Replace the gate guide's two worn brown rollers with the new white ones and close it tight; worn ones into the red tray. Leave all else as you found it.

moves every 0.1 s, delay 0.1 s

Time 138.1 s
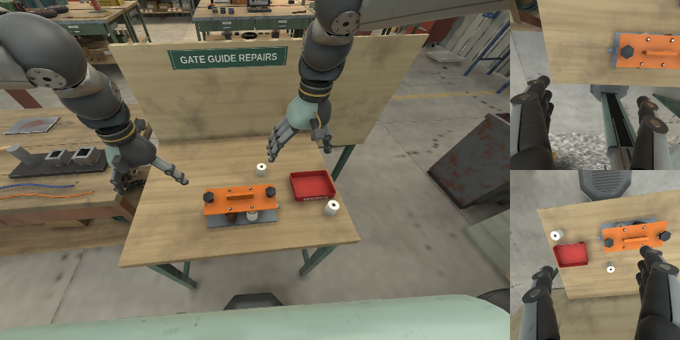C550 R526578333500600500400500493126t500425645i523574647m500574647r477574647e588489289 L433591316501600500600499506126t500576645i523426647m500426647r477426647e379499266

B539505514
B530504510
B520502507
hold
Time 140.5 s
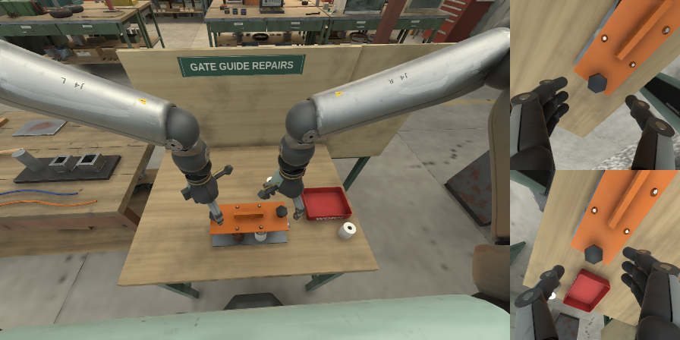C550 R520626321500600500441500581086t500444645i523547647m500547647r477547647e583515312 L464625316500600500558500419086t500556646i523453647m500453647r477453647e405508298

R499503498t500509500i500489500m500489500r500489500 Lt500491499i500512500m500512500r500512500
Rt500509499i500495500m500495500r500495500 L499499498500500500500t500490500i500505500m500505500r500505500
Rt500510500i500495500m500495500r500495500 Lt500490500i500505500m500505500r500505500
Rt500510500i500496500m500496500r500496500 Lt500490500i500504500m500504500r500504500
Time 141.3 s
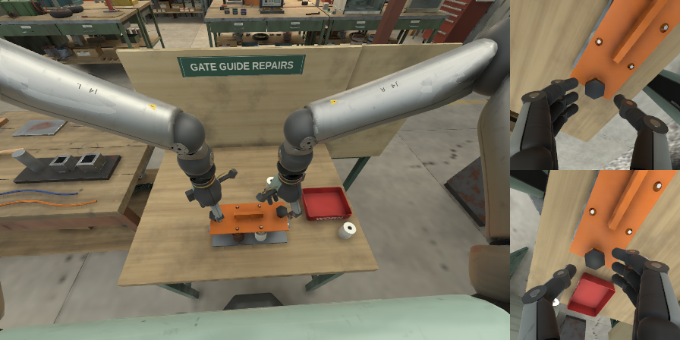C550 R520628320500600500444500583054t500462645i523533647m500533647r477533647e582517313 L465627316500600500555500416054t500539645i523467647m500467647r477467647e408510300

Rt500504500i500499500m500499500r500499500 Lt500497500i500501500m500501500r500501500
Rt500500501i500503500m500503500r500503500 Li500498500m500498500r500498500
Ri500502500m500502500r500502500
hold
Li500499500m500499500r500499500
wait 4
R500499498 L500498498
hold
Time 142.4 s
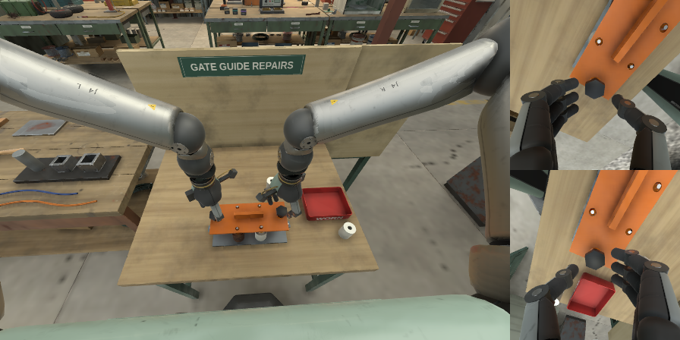C550 R520628320500600500444500583050t500465645i523533646m500533646r477533646e582517313 L465627316500600500555500416050t500535645i523467646m500467646r477467646e408510300

L500499499
R500499499
hold
R500500499 L500501499
R500508499 L500509499
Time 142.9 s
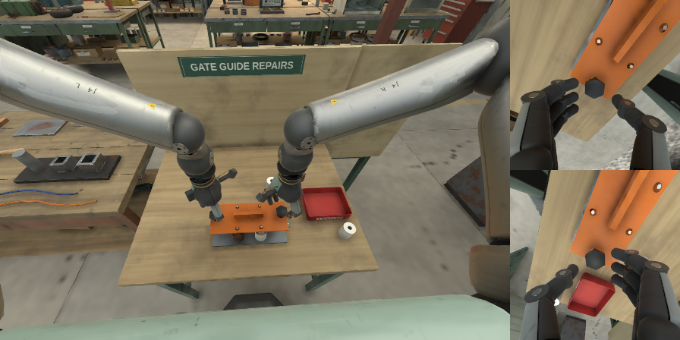C550 R520628320500600500444500583050t500465645i523533646m500533646r477533646e582517313 L465627316500600500555500416050t500535645i523467646m500467646r477467646e408510300

R500516498 L501517499
R500518498 L501520499
R500514499 L501516500
R500508498 L500509499
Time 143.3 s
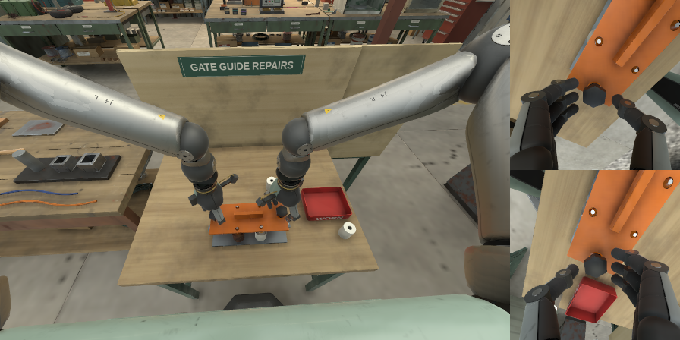C550 R520635320500600500444500583050t500465645i523533646m500533646r477533646e581522315 L466635316500600500555500416050t500535645i523467646m500467646r477467646e409515303

R500502498
hold
hold
hold
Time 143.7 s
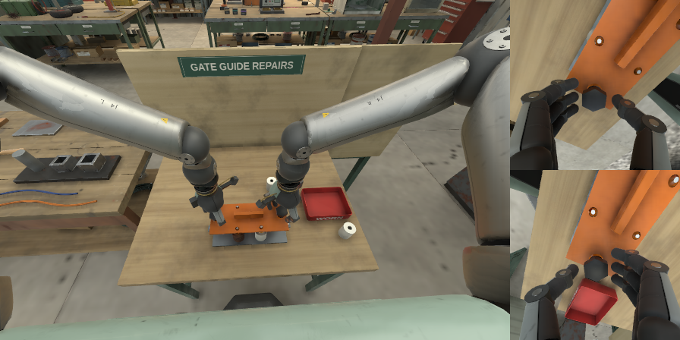C550 R520635320500600500444500583050t500465645i523533646m500533646r477533646e581523316 L466635316500600500555500416050t500535645i523467646m500467646r477467646e410516304

hold
Rt500504499i500497500m500497500r500497500 Lt500497500i500503500m500503500r500503500
Rt500508499i500493500m500493500r500493500 Lt500493500i500507500m500507500r500507500
Rt500511499i500490500m500490500r500490500 Lt500490500i500510500m500510500r500510500
Rt500512500i500489500m500489500r500489500 Lt500488500i500511500m500511500r500511500
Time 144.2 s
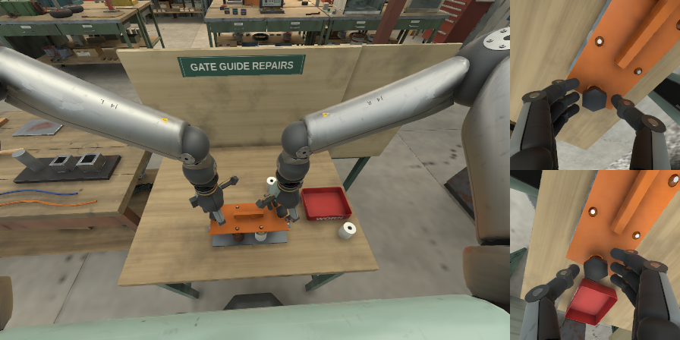C550 R520635320500600500444500583044t500468645i523530646m500530646r477530646e581523315 L466635316500600500555500416045t500533645i523470646m500470646r477470646e410516304

Rt500502500i500499500m500499500r500499500 Lt500498500i500501500m500501500r500501500
Rt500507498i500499499m500497499r500499499 Lt500493498i500501499m500503499r500501499
Rt500515494i500496498m500492497r500496498 Lt500485494i500505498m500508497r500505498
Rt500521491i500491497m500488496r500491497 Lt500479491i500509497m500512496r500509497
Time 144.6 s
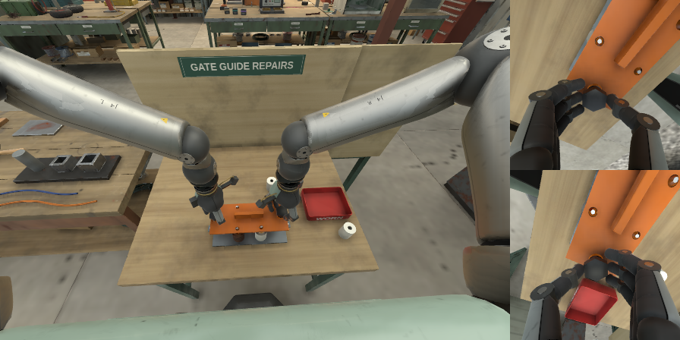C550 R520635320500600500444500583033t500476644i523523646m500526647r477523646e581523316 L466635316500600500555500416033t500525645i523477646m500474647r477477646e410516304

Rt500518492i500493498r500493498 Lt500481492m500513496
R499499500501499500500t500520492i500492498m500482495r500492498 L500499500500498500500t500480492i500508498m500518495r500508498
R499498501500498500500m500481495 Lm500519495
R499498501500497500500 L499498501500498500500m500520495
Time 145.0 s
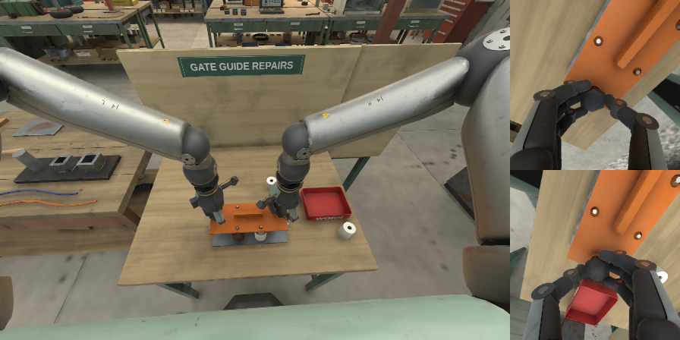C550 R520636320500600500443500582031t500479643i523514643m500527646r477518644e581523316 L466636316500600500556500417030t500522643i523487643m500473646r477483644e410516304

R499498501500494500500i500498500m500480495e498495499 L499498501501494500500t500480493i500502500
R499498500500488500500t500520492 L500499500501487500500
R499498501501474500500 L500499500500474499500t500480492
R499499501501456500500e495493499 L499499501500457499500e495507501
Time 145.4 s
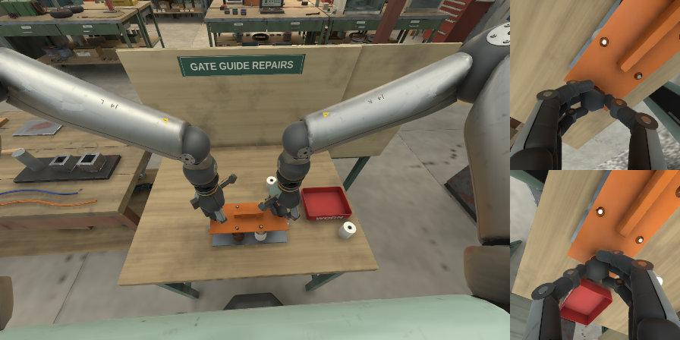C550 R520635320500600500432500573031t500479643i523511643m500527647r477517645e580521315 L466635316500600500568501426030t500521644i523489643m500473647r477484644e409516304

R499499501500445500500 L499499501501447500500
R498498501500442500500e492490499 L499499500501444500500t500482493
R497498501500441500500 L499499500500443499500
R496499501501441500500e498501501 L499499499500444499500
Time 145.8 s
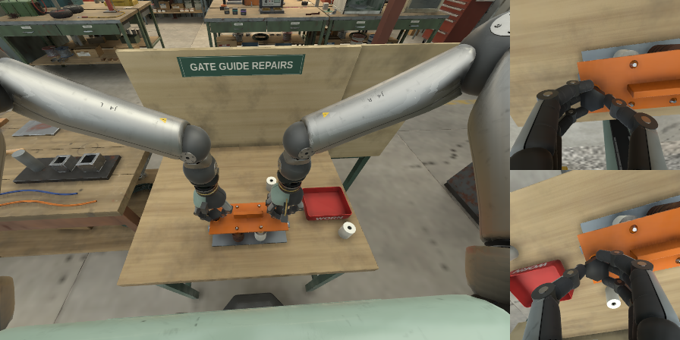C550 R520635320500600500400500501031t500478644i523511643m500526647r477517644e578518315 L465635317499600500600501497030t500521644i523489643m500473647r477484644e407520304

R496498501501441501500e499501500 L499499499501443499500
R495498500500440501500e495496500 L500499498501442500500
R495499500501440500500e497502502 L500499498501443499500t500483493
R494499499501441500500e498503502 L500499498501444499500t500484494
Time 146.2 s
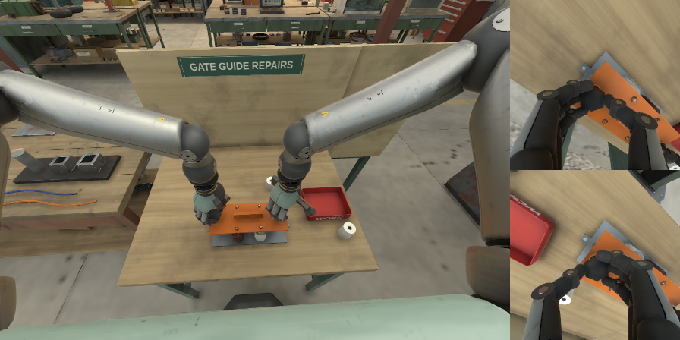C550 R521635321500600500436500423031t500478644i523511643m500526647r477516644e578517314 L465635317499600500568500574030t500521644i523489643m500473647r477484644e404524304

R494498498500441501500e494497500 L500499497501444499500r500505499
R494499498500441501500e497502501 L501499497501444499500
R494499497500440501500e498503502 L501499497501443499500
R494498496500441501500e495498501 L502499497501443499500
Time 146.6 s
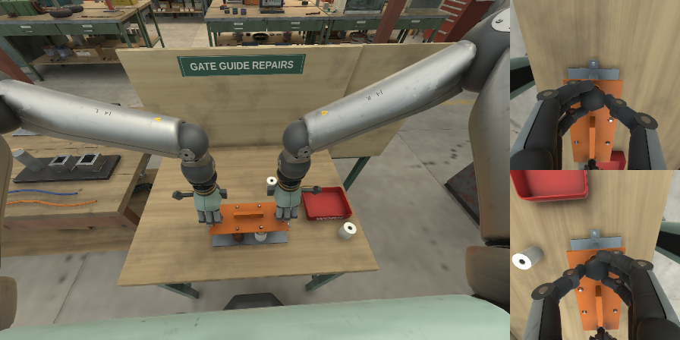C550 R521635321500600500518500402031t500478644i523511643m500526647r477516644e578517314 L464635317499600500489500599030t500521644i523489643m500473647r477484645e401528304

R495499495500440501500e498503502 L502499497501443499500
R495499494500441501500e499503501 L503499498501444500500
R496499494500440501500 L503499498501444500500t500484494i500499500m500518495r500503499
R497499494500441501500e499502501 L503499498502444500500e500507501
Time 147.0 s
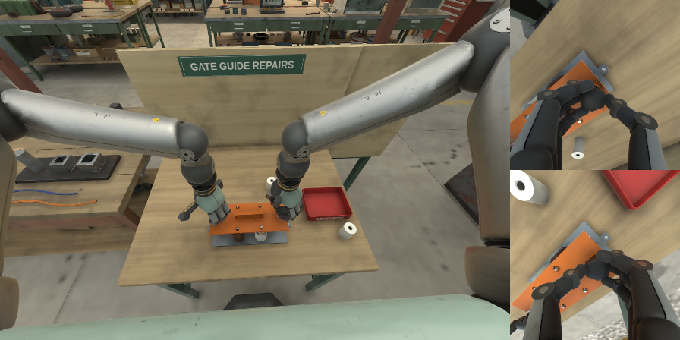C550 R520635321500600500588500452031t500479644i523511643m500527647r477516644e578517314 L464635316499600499417500556030t500522644i523489643m500474647r477485645e400532304

R498499494500440500500e500503501 L503499499502443500500e504496503
R499499494500441501500t500519493r500496499 L503500499501444500500e506496502
R500499494500441501500e502502500 L503499500501444500500
R500499495500442500500t500517493e503504500 L503499500501444500500e500505502
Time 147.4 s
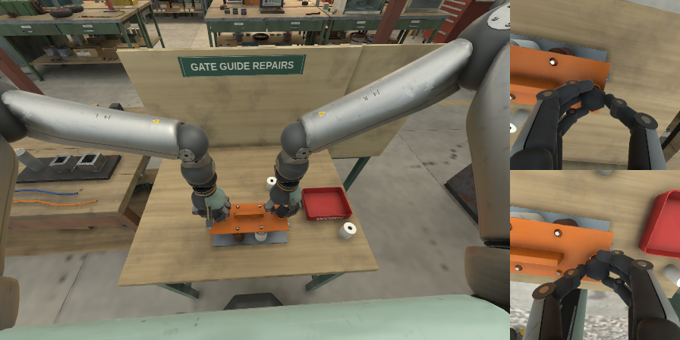C550 R519635321500600501588500548031t500480644i523511643m500528647r477517645e577516315 L465635316500600499407500465030t500522644i523488643m500474647r477485645e399533304

R501499496500441500500t500518493i500498500m500478494r500494499e499498499 L503499500502443500500e504496501
R502499497499440500500e495492498 L502499500502442500500e504495501
R502499498499448500500t500517494 L502500501501450500500
R501499498500465500500i500499500 L502500501500466500500
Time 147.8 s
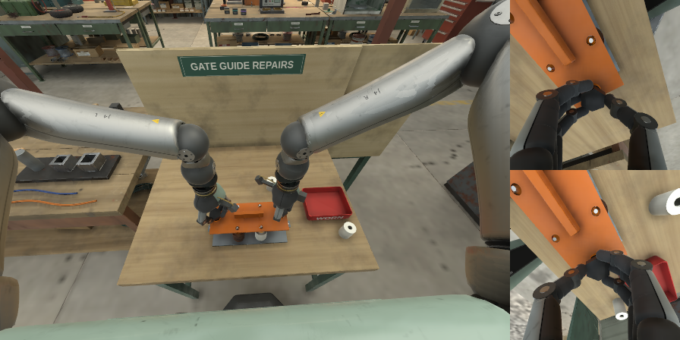C550 R519635320500600500531500595031t500479644i523511644m500528647r477517645e576515314 L465634316500600500455500411030t500522644i523488643m500474647r477485645e400532305

R501500499500480501500t500516494i500500499m500479494r500495499 L501500501500480500500
Rt500513495i500502500m500481495r500497499
Rt500510497i500503501m500483496r500499500
R500500499500500500500t500508498i500504502
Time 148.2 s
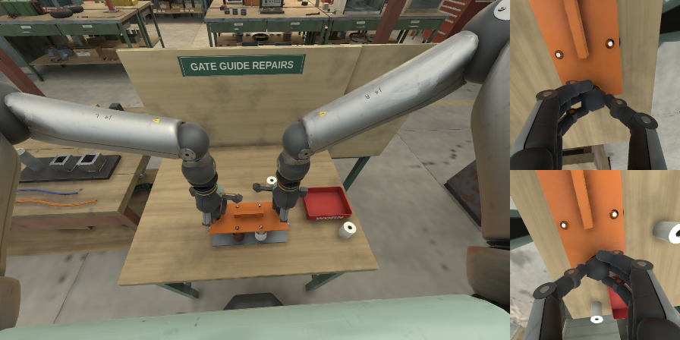C550 R520635320500600501506499600031t500479644i523512644m500527647r477517645e575513314 L465635316500600500479500402030t500522644i523488643m500474647r477485645e399534305

hold
Rt500510497 L500499499500500500500
hold
L500500500
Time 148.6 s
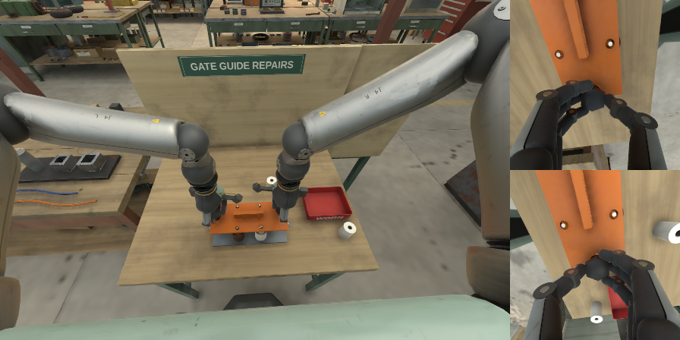C550 R520635320500600501506499600031t500478645i523515645m500527647r477517645e575513314 L465634316500600500479500402030t500522644i523488643m500474647r477485645e399534305

hold
R500500499 L500499499500500500500
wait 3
R500500499500501500500t500507498m500488498 L500500500500501500500t500489496m500513497r500502499
Rt500502499m500497499r500499500 L500500500500502500500t500497499m500504499r500501500
R500500499500502500500t500499500m500501500r500501500 L500500500500503501500t500501500m500499500r500499500
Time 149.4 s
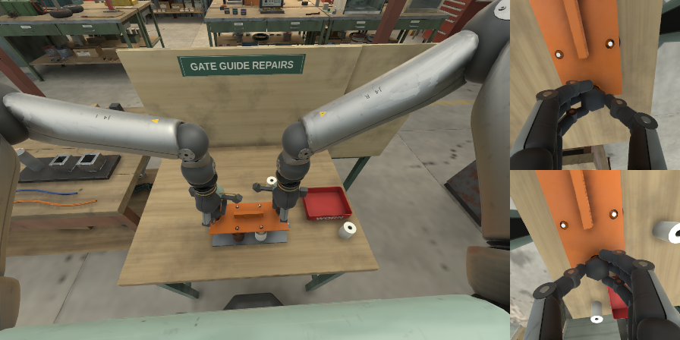C550 R520634320500600501506499600031t500478645i523515645m500527647r477517645e575513314 L465634316500600500479500402031t500522644i523488643m500474647r477485645e399534305

R500500499500503500500i500501500 L500500500500504501500i500499500
R500500499500507500500t500499500i500502500r500501500 L500500500500507500500i500498500m500499500r500498500
R499500499500514500500t500499500i500502500m500501500r500502500 L500500500500514500500t500501500i500498500m500499500r500498500
R499500499500531500500t500496500i500504500m500503500r500504500 L499499500500531500500t500503500i500496500m500497500r500495500
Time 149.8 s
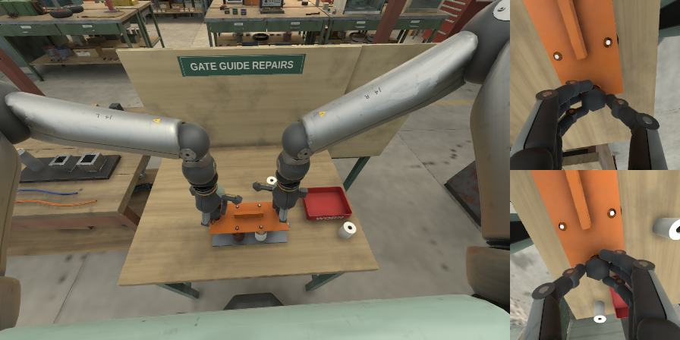C550 R520635320500600501512499599035t500477645i523516645m500529648r477518646e575513314 L465635316500600500472500404034t500525645i523488643m500472647r477484645e399534305

R499500499500546500500t500492500i500510501m500506499r500510500 L499499500500546500500t500507500i500488502m500494500r500489501e500492499
R500499500500552500500t500489500i500514501m500510499r500515500 L499499500500552500500t500511500i500484503m500492500r500486502
R500499500500555500500i500513501m500509499r500511501e505508502 L500499500499555500500t500511500i500485503m500494500r500488502
R500499500500554500500t500495500m500504500r500505501 L500499500499554500500t500505500m500498500r500493501
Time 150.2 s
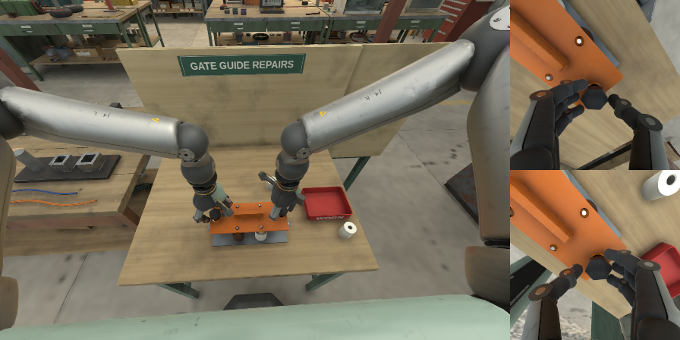C550 R519634320500600500567500574048t500470645i523524646m500535647r477528646e578517315 L465634316500600500422500437046t500531645i523477645m500467647r477474646e400531304

R499499500500554500500m500498500 L500500499500554500500t500501500m500501500e504490500
R500500500500555500500m500496500 L500500499500555500500i500498500m500502500
R500499500500555500500m500495500 L501499500499555500500t500499500i500498500
R500500499500555500500m500496500e505510502 L501499500499554500500t500499500
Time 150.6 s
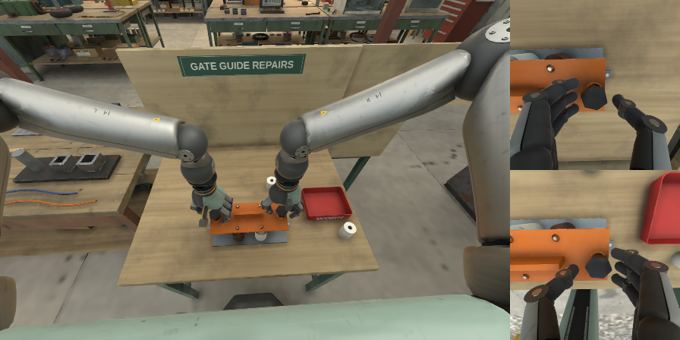C550 R519635321500600500600500502054t500466645i523532646m500538647r477533647e580521315 L465635317500600500401500514053t500536645i523468647m500465647r477468647e402527304

R501499500500554500500m500497500 L501499500500554500500
R501499500500553500500 L500499500500554500500e507490500
R501499500500554500500 L501499499500554501500
R500500499500554500500e503507501 L501499499500553501500
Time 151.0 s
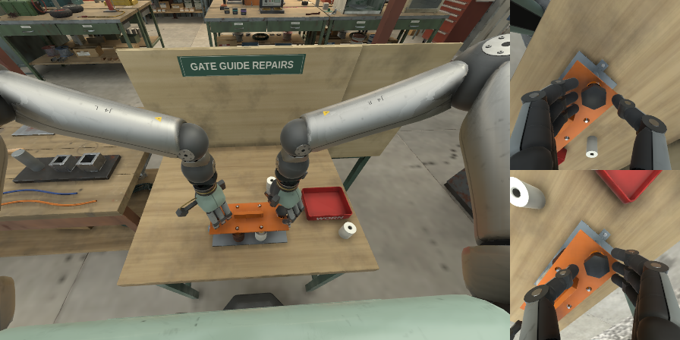C550 R519635321500600500569500427051t500466645i523532646m500534647r477533647e582525316 L465635317500600500444500583051t500535645i523467647m500466647r477467647e403524304

R501500499500554500500 L501500499499554500500
R501499499500554500500 L501499499499555500500e507491500
R501499499500555500500 L501499499500555500500
R501499499500554500500 L501499499500553500500e507490499
